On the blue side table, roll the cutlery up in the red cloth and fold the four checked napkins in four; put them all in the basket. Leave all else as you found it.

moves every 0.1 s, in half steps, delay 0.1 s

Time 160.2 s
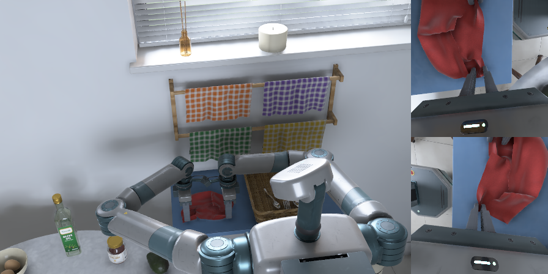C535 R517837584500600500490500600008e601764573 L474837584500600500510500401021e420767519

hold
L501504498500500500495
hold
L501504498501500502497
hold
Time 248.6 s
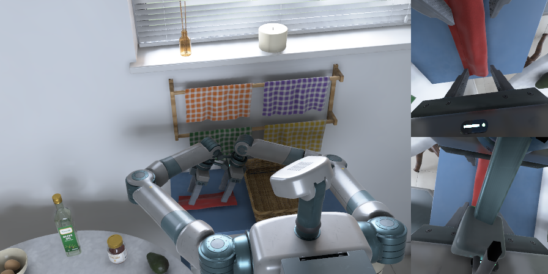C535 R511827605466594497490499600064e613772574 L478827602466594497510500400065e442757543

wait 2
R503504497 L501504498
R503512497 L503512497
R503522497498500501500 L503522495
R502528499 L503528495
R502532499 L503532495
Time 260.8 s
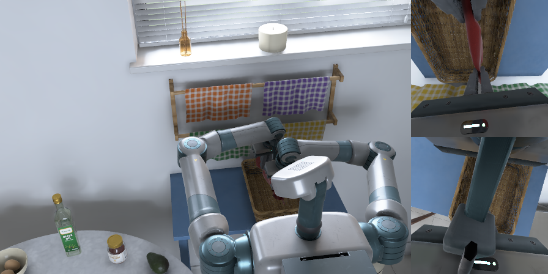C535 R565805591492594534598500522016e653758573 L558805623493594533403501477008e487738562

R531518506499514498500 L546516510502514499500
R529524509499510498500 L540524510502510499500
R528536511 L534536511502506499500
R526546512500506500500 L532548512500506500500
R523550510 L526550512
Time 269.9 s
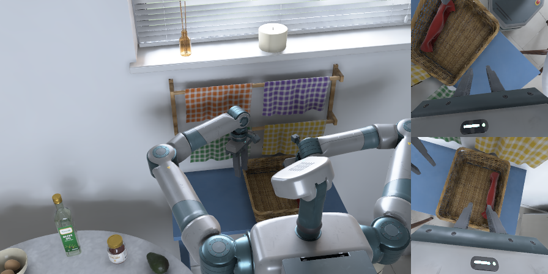C535 R581797591489589545597501523041e672729564 L530797605505600500444503417040e461739554

R490494517519484507500 L436492492494464479500
R487494520519484507500 L436494492496464478500
R487494520517484508500e521516492 L436494492496464478497
R483494521517484508500e521516494 L436494494497464480500
R483494523517484508500e517516493 L436494494495464481500
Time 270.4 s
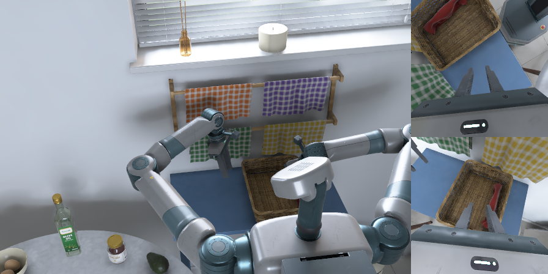C535 R578796596477581554593503536038e678733562 L515796604522597500471507405037e442744543

R482496526519484507500 L441494495494464479500
R481496528519482507500 L441494497494464479500
R481496528519482507500 L443496497496464478500
R481494530517482508500 L445496496497464480500
R481494528517484508500 L448496498497462480500
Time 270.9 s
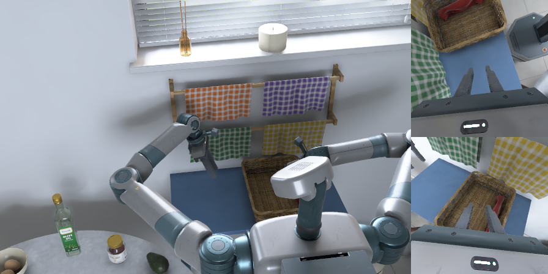C535 R574795602466572560588502547038e681738560 L502795604536593504498506400037e429748532

R479496529517484508497 L449496497495462481500
R479496530519484507500 L452496498496464478500e458512451
R479498530519484507500 L456496499496466478500
R480498532517484510500 L459498503501468475500
R479498530515484510500 L462500506509472473500
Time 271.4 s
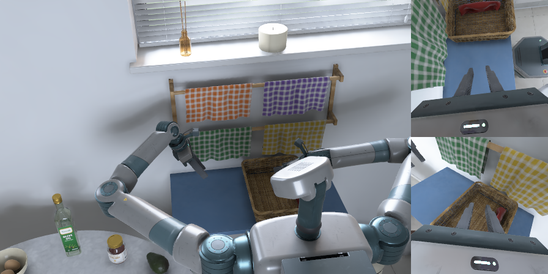C535 R569795609455562564582500558035e684744559 L492795604548587513525501403037e420751521

R478500533513484511500 L463500510515474471500
R476500533511486511500 L462502514517476471500
R474502536512486513500e504528499 L464502520519476470500
R475504538512486513500 L464502526519476470500
R476506540512486513500 L466504534519476470500
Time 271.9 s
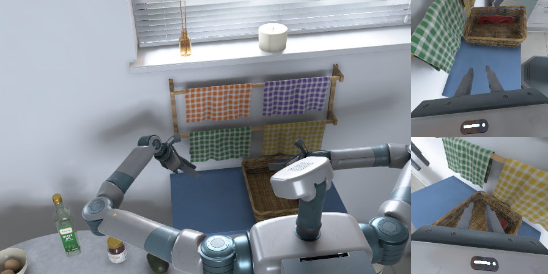C535 R564795617443552563575501566035e685750559 L484796608561572532542504410037e412758507

R474506540511484511500 L467504538518478468500
R472506541511486511500 L468506542518478468500
R470506543513486511500 L469506546519476470500
R470508543514486513500 L469508548519476470500
R471508545514486513500 L472508551519476470500
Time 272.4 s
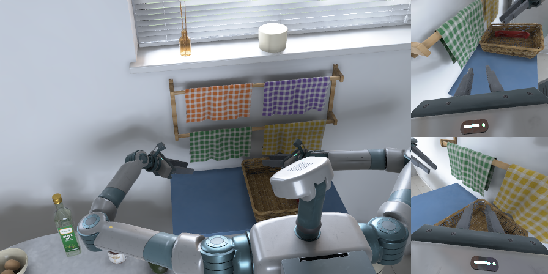C535 R558797625434543561568501573035e684755559 L478797616568554550556504418037e409765501

R471510545512486513500 L473510553519476470500
R471510545511486511500 L475510552519476470500e510550497
R475508538509488510500 L481508545516480475500
R481504528508492508500 L486504533512486482500
R490500515505496505500 L495500518508492490500
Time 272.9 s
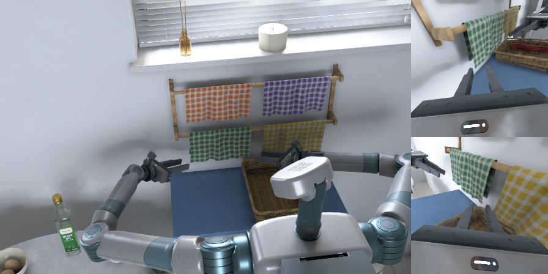C535 R552800635424532557560500580035e679764561 L472800627568531567570500429037e411776498

hold
hold
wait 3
R503498497
R506498498 L506496498
hold
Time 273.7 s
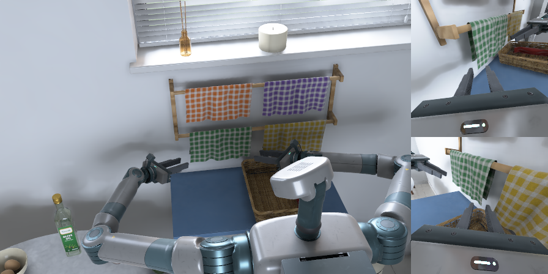C535 R551800636424531557559500580035e679765562 L472800629567529568571500430037e411778498

hold
L503498497
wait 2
R495500503 L507500504
R486504510 L514504513500500500497
R474508517 L525508522
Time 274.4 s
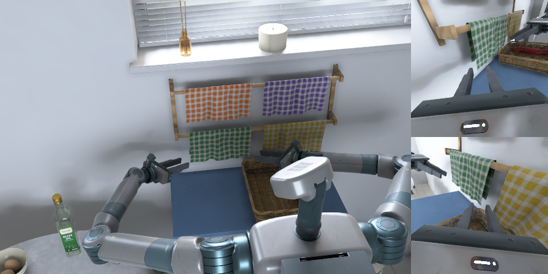C535 R551800636424531557560500580035e679765561 L472800628567529568571500430037e411778499

R466512521500500500497 L531512529
R463514524 L534512532501498502500
R461514525 L536512534
R462514527 L536512534499498502497
R462512527 L536512534500500500496
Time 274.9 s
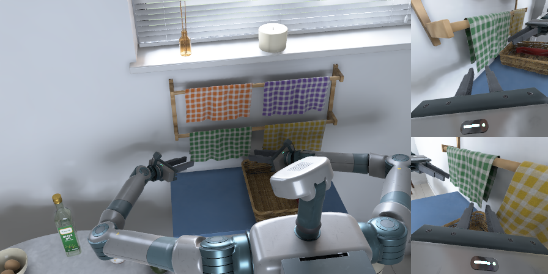C535 R543803642423531556559500581032e669768566 L479803635567529568571500430031e416780507

R469512523498500501500 L528508528
R479508516 L522508519500500500500
R489502507 L513502509
hold
R499496498502500499497
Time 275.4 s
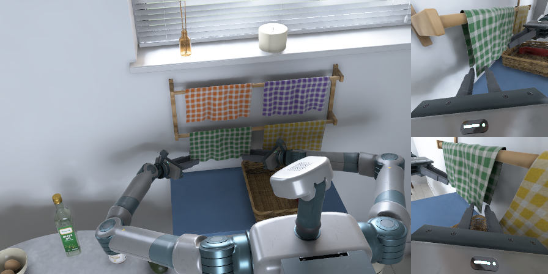C535 R538805646423531556559501581032e664768568 L484805640567529568571500430030e419782511

L502498499500500500485
hold
R501498498500500500486
hold
L503496497
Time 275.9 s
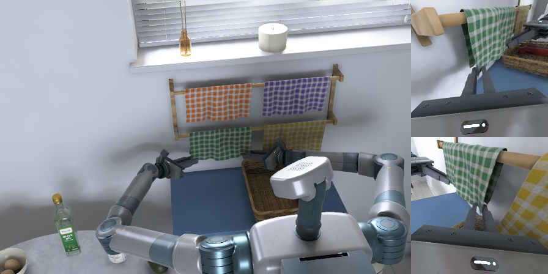C535 R538805646424531556559500581015e663768568 L484805641567529568571500430015e419782511

hold
hold
hold
hold
hold
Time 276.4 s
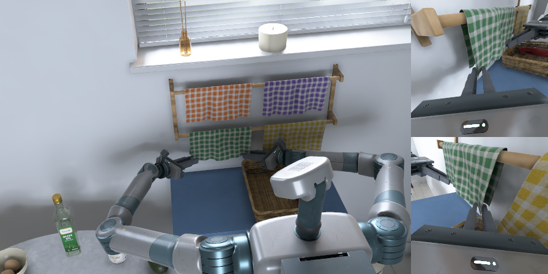C535 R538805646424531556559500581015e663768568 L484805641567529568571500430015e419782511

hold
hold
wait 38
R501498498501500502492 L501496498500500500492
R501498498501500502492 L501496498500500500492
hold
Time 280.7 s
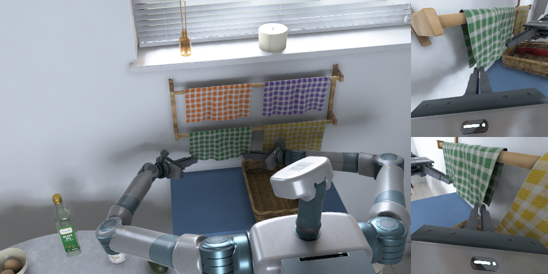C535 R538805646423531556559500581005e664769568 L484805641567529568571500430004e419782511

R504498499500500500495 L501498498500500500495
hold
hold
R501498498
hold
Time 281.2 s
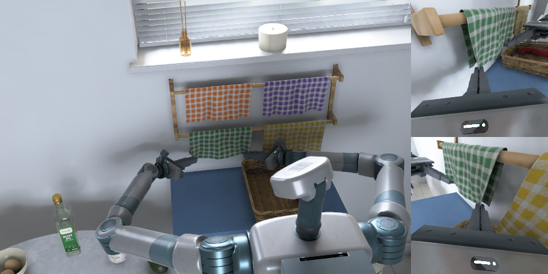C535 R538805646423531556559500581002e664768568 L484805640567529568571500430002e419782511

hold
hold
hold
hold
hold
